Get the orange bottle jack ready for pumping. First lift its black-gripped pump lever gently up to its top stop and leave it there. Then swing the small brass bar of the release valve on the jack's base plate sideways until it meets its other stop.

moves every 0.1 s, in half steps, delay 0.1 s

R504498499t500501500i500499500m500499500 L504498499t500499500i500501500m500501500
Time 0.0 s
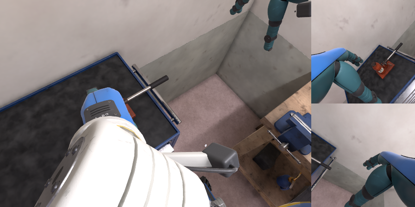C563 R555582338500600500457500590096t515488623i521606624m504606625e644562324 L488581274500600500543500410096t515512623i521394624m504394625e456574193

R497510505498500502500t500512501i500488501m500488500 L491508506501500496500t500496501i500505501m500505500
R486532515497498507500t500511501i500487501 L472524515505502491500i500506501
R472558527494496511500t500514501i500487501m500488500 L450544529507502482500t500494501i500505501m500505500
R462576537492494514500t500513500i500488500m500488500 L434560540510502478500t500496501i500502500m500501500
R457586542491494516500t500513500i500489500m500488500 L427568545512502474500t500491502i500505501m500502500
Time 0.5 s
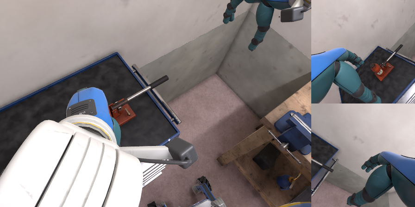C563 R551590341495600497456501590076t515501624i521591626m504593625e644566325 L481588279509600503542499409092t515507624i521401625m504399625e457575186

R457590544491494516500t500512500i500490500m500488500 L425570548512502474500t500499500i500501500m500501500
R459592542493494516500t500512500i500489500m500488500 L428572549514502473500t500494501i500503501m500503500
R458592540493494518500t500503500i500498500m500499500 L429574549514502473500t500491501i500505501m500504500
R458592538491494518500t501515498i500490499m500495499 L431576549514502473500t500502499i500499499m500501500
R458592536491494518500t500502500i500497500m500495500 L433576548512502474500i500497499
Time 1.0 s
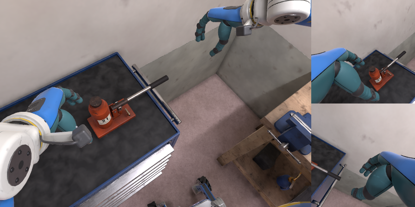C563 R538613352482598488451501587046t515517624i521577626m504579625e643580331 L463606291532594512539498408078t515498626i521406627m504403625e458577180

R455594534491496516500t500502500m500495500 L436580550512502476500
R455594532491496516500t500502500i500497500m500499500 L438582552512502476500
R456594528493494518500t500499500i500500499m500499500 L444584553512502474500
R458596524493494518500i500501500 L452588551512502474500e478576557
R456596518493494518500i500502500 L467592553514502473500e483578562
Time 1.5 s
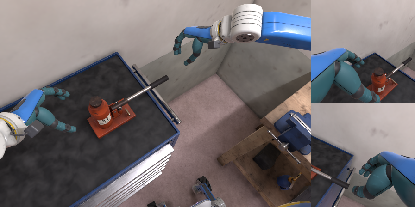C563 R526638360470593479446501584036t515522624i521572625m504574625e638597334 L447627305554582520537498407088t515504624i521402625m504402625e452590191

R457596510491494518500 L481596552512502476500
R462588503493496516500 L500586545510502478500
R471570495494496511500 L516566532509502482500
R482542491495498509500 L521538517506500489500
R497514492 L515512503
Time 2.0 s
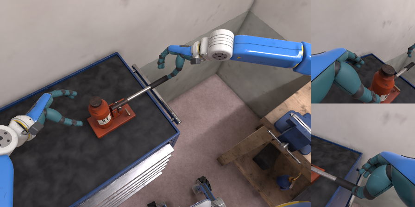C563 R515660361461587471442501581038t515521624i521573625m504573625e631613334 L445648317569568525534500406088t515504624i521402625m504402625e450610204

L510496498
hold
L504496499500500500500
R502498500
hold
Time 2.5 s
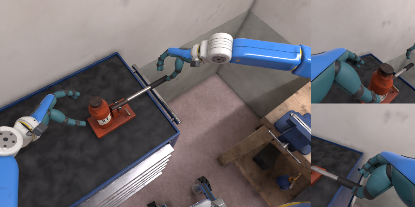C563 R515661361459586471442500582038t515521624i521573625m504573625e631615334 L446649317570567526535500406088t515504624i521402625m504402625e450611204

R504496497 L504494497
L506492497
hold
hold
R502496500
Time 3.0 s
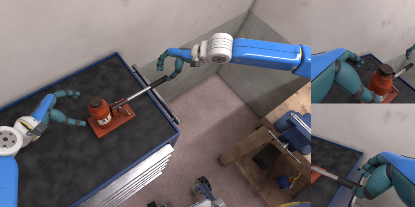C563 R515661361459586471442500582038t515521624i521573625m504573625e631615334 L446648317570567526535500406088t515504624i521402625m504402625e450611204

hold
R502500498t500504500i500495500m500495500 L506500501t500494500i500505500m500505500
R495512493 L524516508
R488526490t500504500i500495500m500495500 L543534515t500494500i500505500m500505500
R483534487t500504500i500495500m500495500 L552544519t500494500i500505500m500505500
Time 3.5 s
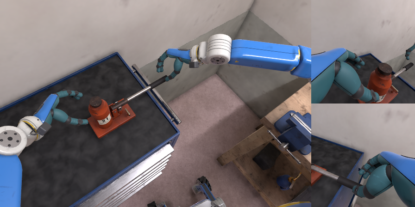C563 R514662360459586471442500582030t515524624i521569625m504569625e630616334 L449651318570567526535500406078t515499624i521406625m504406625e450612204

R484534489502500500500i500495500m500495500 L550540518t500494500i500505500m500505500
R488528488t500503500i500495500m500495500 L541534513t500494500i500505500m500505500
R494518491t500504500i500495500m500495500 L530522509t500495500i500505500m500505500
Rt500499500i500495500m500495500 L517510505t499500500i500505500m500505500
Ri500495500m500495500 Li500505500m500505500
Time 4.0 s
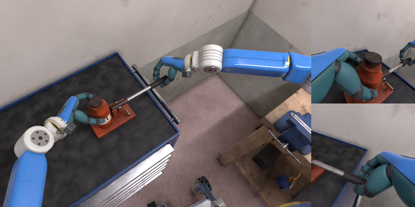C563 R510670358459587472442500582020t515527624i521562625m504562625e626620333 L459660322570567526535500406065t515494624i521414625m504413625e450617206

R500498502500500500500i500495500m500495500 L502498500i500505500m500505500
Ri500499500m500495500 L502498500t500499500i500505500m500505500
R502496498i500501500m500495500 L502498498t500499500i500505500m500505500
Rt500501500m500495500 Li500505500m500505500
R504494497t500503500i500498500m500499500 Li500505500m500505500
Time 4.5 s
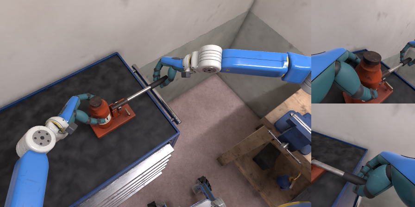C563 R510670358459587472442500582018t515524624i521560626m504555626e626620333 L459661322570567526535500406059t515495624i521421625m504420625e450617206

Rt501511498i500492498m500497498 L502498500t500497500i500501500m499500500
Rt501515497i499490497m500496497 Lt500485500i500507499m500503499
R504492497502500498500t501515496i499490496m500495497 L504498497t501473498i500513498m500506499
R502486498503500495500t501517495i499489495m500494496 L504498497t501467496i499518497m500509498
R502476498507500493500t502519494i499487495m501493496 Li499518496
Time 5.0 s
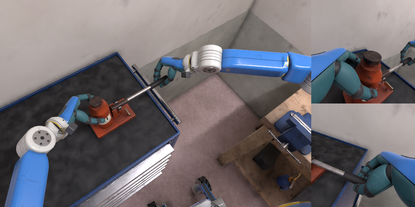C563 R510669358460587472442500582014t515527624i521558625m504555626e626620333 L459661322570567526535500406055t516493624i521423625m504422625e450617206

R499464496510500486500t502522493i499485494m501492496 L502500500t501468495i499520496m500511497
R497452494513500481500t503524492i499483493 L502504500
R493442493516500477500t503526490i499481492m500490495 L502506498
R488436490519500472500 L502508498
R486434488519500470500 L502510500
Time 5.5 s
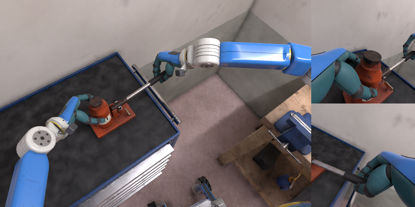C563 R509660357474595482442500582012t515528624i519558625m503555625e621611334 L459661322570567526535500406055t516492625i521423625m504422625e450617206

R483436487519500470500 L502512500
R479438485521500472500 L504514499
R474438482521500472500 L504514499
R472442481521500470500
R470446479519500472500t502524491i503480491
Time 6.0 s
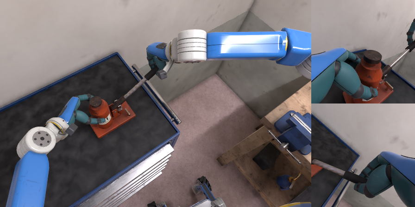C563 R505645354499600500442500582011t515530623i517558625m503554625e606596331 L459661322570567526535501406055t517492625i522423625m504423625e451618207

R470452479518500474500 L504514499t498468495
R472460481516500477500
R477468484513500481500t501526491i500479491m502492497
R478474488510500486500t501515495i500488496
R481478487506500491500i499488495m501497499
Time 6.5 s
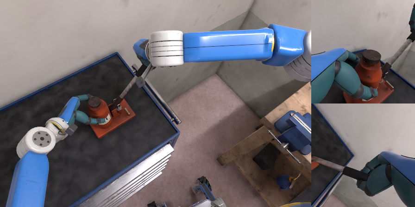C563 R499636350519597514443500582000t515540621i522549622m504546622e589586323 L458661322570567526535501406054t517493625i522424625m504423624e451618207

R483484487505498495500t501516494m500496499 Li499518496m501509499
R488492488t501518493i494488494
hold
hold
R493496493t502516494i495487494m500497498
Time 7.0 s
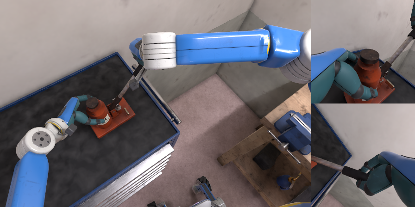C563 R498633349523596517443499582000t515539621i525549623m504545622e585584320 L458661321569567526535500406054t516493624i522425625m505423625e451618206

Rt501508497i497493497m500499499
R493496493t500499500i501500500m500501500
R493496495498498500500t501498500i504502500m500503500
Rt501496500i502504500m500505500
Rt501488501i503514500m500519502
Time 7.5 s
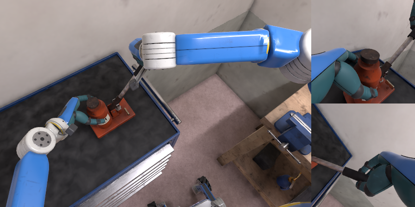C563 R498634349523596517443499582001t514535622i525554625m504547622e585584320 L458662322570567526535500406054t516493625i522425625m505423625e451618206

Rt502480501i501519499m500523502
Rt502480501i497521499m500521502 Lt497468495i499517496
R499498496t501487501i495512500m500514501
Rt500501501i496503501m500506501
Rt500507500i497498501
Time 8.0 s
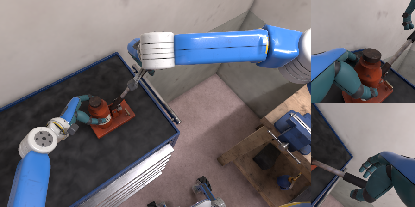C563 R497633348523596517442500582049t515512624i523577624m504574625e584584320 L459662322570567526535500406054t517492625i522424625m505423625e451618207

R500490498498496500500
R497474492498490502500
R495462485497482505500i500499500
R496460476495474507500m500499500
R497466472493468507500t499504500i500495500m500495500
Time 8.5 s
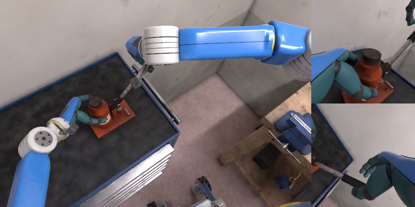C563 R496628346519597517435500576040t516519624i521575625m504574625e586582320 L459662322570567526535500406054t517492625i522424625m505423625e451618207

R498478468493464507500
R500494465491462506500i500495500m500495500
R500506465491462506500t500503500i500495500m500495500
R500516467489462506500t500503500i500495500m500495500
R500526467489462506500t500503500i500495500m500495500
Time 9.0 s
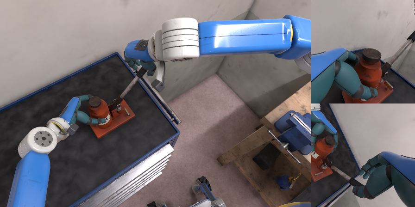C563 R495626338509599515414500552029t515523624i521568625m504567625e594583325 L459662322570567526535500406054t517492625i522424625m505422625e451618207

R501536469489464506500t500503500i500495500m500495500
R498546468491464508500t500504500i500495500m500495500
R499554472492466514500i500495500m500495500 Lt496468495
R499560474493466518500t500504500i500495500m500495500
R500566478496468521500t500504500i500495500m500495500
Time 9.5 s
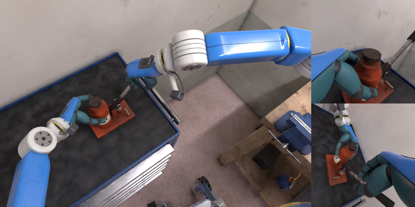C563 R494637330497600508403495522017t515528624i521560625m504560625e601592329 L459662322570567526535500406054t516492625i522424625m505422625e451618207

R498568480496472523500t500504500i500495500m500495500
R497574484494474525500t500504500i500495500m500495500
R498580488493476528500t500504500i500494500m500494500
R497588494495482529500t500504501i500495500
R494596499497490529500t500504500e523564494
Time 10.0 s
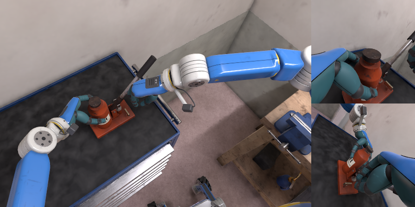C563 R492656325474597501403474500004t515534624i521553626m504552626e610611332 L459662322570567526535500406054t516492624i522424625m505422625e451618207

R492588503499496527500t500505500e509536494
R492572510500500520500t500506500e499522494
R495544509500500512500t500505500e493514495
Rt500504500e496504499
Rt500507498i499495498m500498499
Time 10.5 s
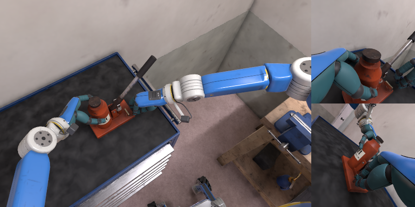C563 R490674327458591499409458497000t515540625i521551626m504550626e612621331 L459662322570567526535500406054t516492624i522424625m505422625e451618207

Rt501512495i499491496m500496498
Rt501512495
Rt501507497i500494498m500499499
Rt501502499i500497499m500501500
R497500496500502500500t501501499i500498499
R490510490e487510494
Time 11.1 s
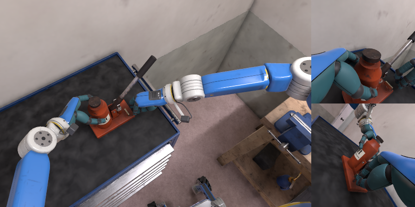C563 R490674327458591499409458497000t515541624i522550626m504549625e612621331 L459662322570567526535500406054t516492624i522424625m505422625e451618207

R482518481500504500500e476514490
R478514481e474508490
R481506485e478506492
R486500488500502502500e486516492
R487500484499506504500m500502501e494536487
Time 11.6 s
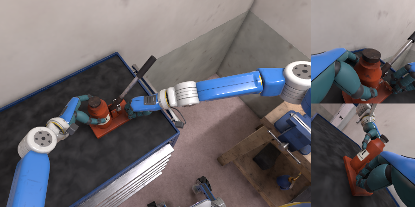C563 R486676324458591500409458499000t515540624i522550625m504547623e608624329 L459662322570567526535500406054t516492624i522424625m505422625e451618207

R487502482499508504500
R486502480499510504500
R486502478501512506500t500504499
R484502480501512506500
R485502482501512506500
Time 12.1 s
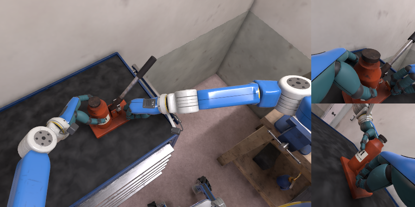C563 R484676323454589505412454509000t515540624i522550625m504544622e609635325 L459662322569567526535499406054t515492624i522424625m505422625e451618207

R483504487501512504500
R484504489499512504500i499497499
R482504493499512504500
R483506495501512504500
R478502492503512506500t500504499e482552454
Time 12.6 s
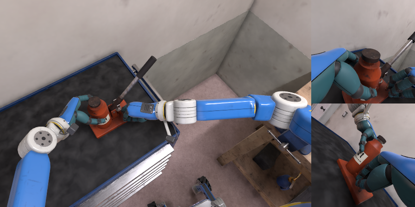C563 R481676321451587510415450518000t515539624i521550625m505543621e608646318 L459662322569567526535500406054t515492624i522424625m505422625e451618207

R474492488503510508500e466606390
R487502504501512504500e459630337
R505514515e471588371
Rt500503499
hold
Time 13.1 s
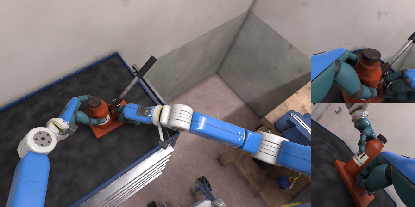C563 R478676321449585515419447525000t515540624i521550625m504550625e601668293 L459662322570567526535500406054t515491625i522423625m505422626e451618207

hold
R507500507500502500500
hold
hold
R504500509
R502500510i500498499e500492510 Lt498470495i498519496
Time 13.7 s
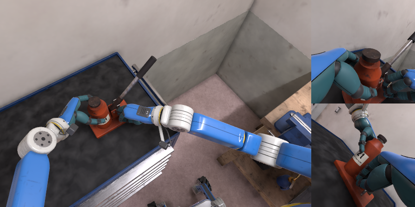C563 R478677321449585515419447525000t514540624i521550625m504552626e601668292 L459662322570567526535500406054t515492625i522423625m505422625e451618207

R502500510e501490516
R502500510e502488520
Re501492516
R504500509
hold
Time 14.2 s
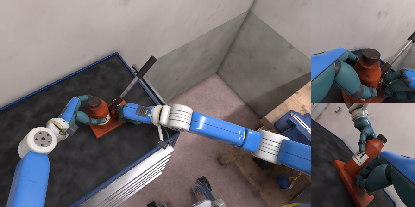C563 R477677321449585515419447525000t514541624i521551625m504550625e602667295 L459662322570567526535500406054t515491624i521423625m505422625e451618207

hold
R502500512
R500500512e499488516
R500500514i500497499e500484522
R500500514e500484520
Re498488513
hold
